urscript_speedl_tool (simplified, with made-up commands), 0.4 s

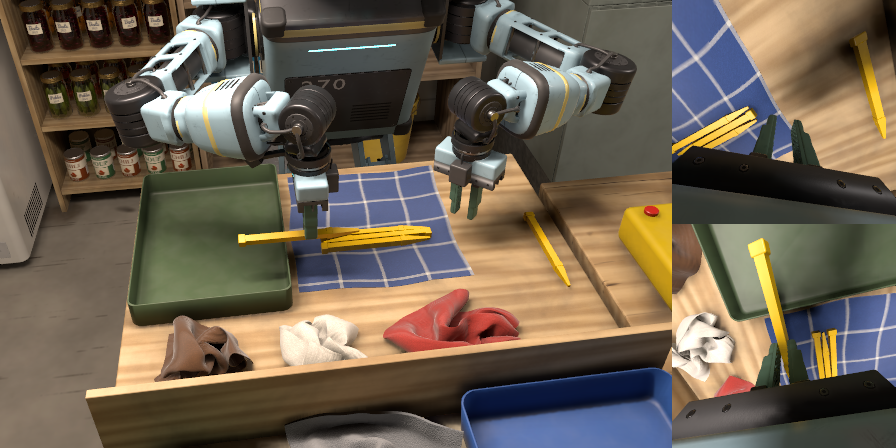R -52 724 906, -2 100 -1, -14 1 99, 12. L 216 759 999, 0 100 1, 82 0 -57, 22. Base. Camera 832, -1 62 78, 100 1 0

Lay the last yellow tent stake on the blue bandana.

right: speedl(in_tool([-0.136, 0.062, 0.030, 0.00, 0.00, 0.00]), a=5)
right: rq_move(241)
left: speedl(in_tool([0.057, 0.121, 0.009, 0.01, -0.01, -0.65]), a=5)
left: rq_move(197)
set_base([0.000, 0.000, 0.000])
